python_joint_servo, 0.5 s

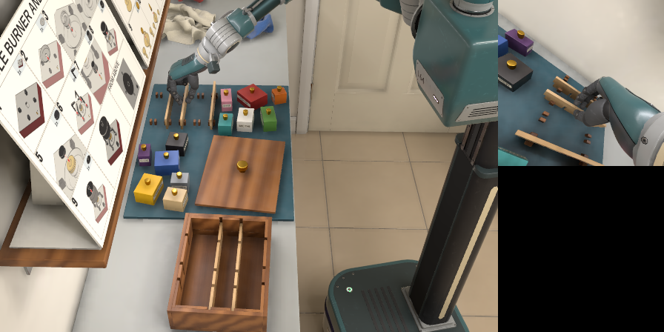R joints 70 69 -95 90 46 -38 58, 587 -396 57, 6 -1 -100, 98 -21 6, 6, tips 15 36 125, 24 56 126, 6 58 126, -10 40 66, -22 39 60. Torso joints 743. Base. Camera 647 893 1043, -13 -70 -70, -98 19 0
arm.servo_j([1.228, 1.209, -1.654, 1.569, 0.797, -0.663, 1.019])
arm.gripper.move(0.006)
arm.move_thumb(0.015, 0.036, 0.125)
arm.move_index(0.024, 0.056, 0.126)
arm.move_middle(0.006, 0.058, 0.126)
arm.move_ring(-0.010, 0.040, 0.066)
arm.move_little(-0.022, 0.039, 0.060)
torso.move(0.743)
base.move(0.000, 0.000, 0.000)

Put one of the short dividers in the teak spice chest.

arm.servo_j([1.213, 1.198, -1.654, 1.555, 0.779, -0.656, 1.029])
arm.gripper.move(0.000)
arm.move_thumb(0.017, 0.053, 0.119)
arm.move_index(0.022, 0.045, 0.123)
arm.move_middle(0.006, 0.049, 0.122)
arm.move_ring(-0.010, 0.041, 0.064)
arm.move_little(-0.021, 0.039, 0.058)
